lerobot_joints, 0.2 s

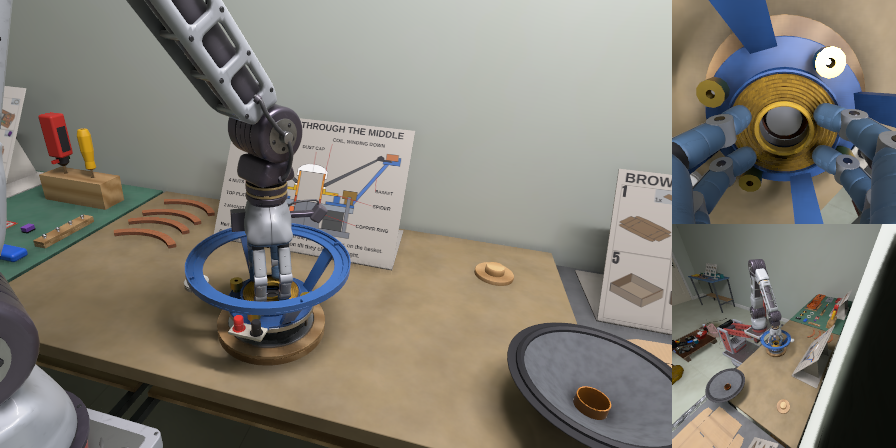R joints 28 11 133 1 36 120, 638 -174 88, 0 1 -100, -86 -52 -1, 46, tips 18 -32 147, 18 30 146, -18 31 146, -18 -31 147. Torso joints 330. Base. Camera 108 -412 488, 87 21 -45, 26 -96 5
{"j1.pos": 28.0, "j2.pos": 10.9, "j3.pos": 132.8, "j4.pos": 0.7, "j5.pos": 36.3, "j6.pos": 120.3, "grip.pos": 37, "thumb_x.pos": 18.2, "thumb_y.pos": -31.7, "thumb_z.pos": 147.0, "index_x.pos": 18.4, "index_y.pos": 30.4, "index_z.pos": 146.2, "middle_x.pos": -18.4, "middle_y.pos": 30.8, "middle_z.pos": 146.3, "ring_x.pos": -18.4, "ring_y.pos": -31.2, "ring_z.pos": 146.6, "t1.pos": 330.0, "forward.pos": 0.0, "left.pos": 0.0, "turn_left.pos": 0.0}

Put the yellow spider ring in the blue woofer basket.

{"j1.pos": 28.1, "j2.pos": 9.7, "j3.pos": 132.3, "j4.pos": 0.7, "j5.pos": 38.1, "j6.pos": 120.3, "grip.pos": 39, "thumb_x.pos": 18.2, "thumb_y.pos": -31.5, "thumb_z.pos": 147.1, "index_x.pos": 18.4, "index_y.pos": 34.3, "index_z.pos": 147.0, "middle_x.pos": -18.4, "middle_y.pos": 33.4, "middle_z.pos": 146.9, "ring_x.pos": -18.4, "ring_y.pos": -33.3, "ring_z.pos": 147.0, "t1.pos": 330.0, "forward.pos": 0.0, "left.pos": 0.2, "turn_left.pos": 0.0}
